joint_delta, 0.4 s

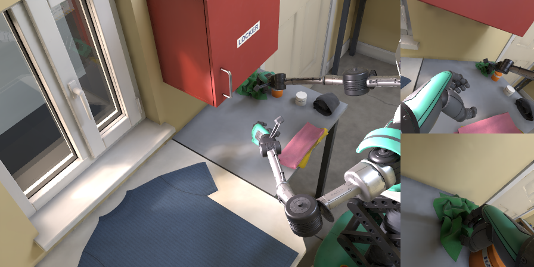R joints 77 -3 -76 10 16 -44 77, 769 -202 781, 23 -15 -96, 82 -50 28, 25, tips 15 27 124, 21 67 125, 4 67 125, -12 68 121, -28 70 109. L joints 74 69 -84 114 80 -18 60, 518 113 919, -1 -79 -61, -100 1 0, 50, tips 14 -14 124, 21 -79 125, 4 -79 125, -13 -80 122, -28 -82 110. Torso joints 232. Base. Camera -88 1105 2169, 48 -48 -73, -77 -63 -9

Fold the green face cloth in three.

R500500499500499500502487t501510498i500496499m500497499r500494500l500494500 L500500500500500500500501t500500500i500500500m500500500r500501500l500501500 B500500500
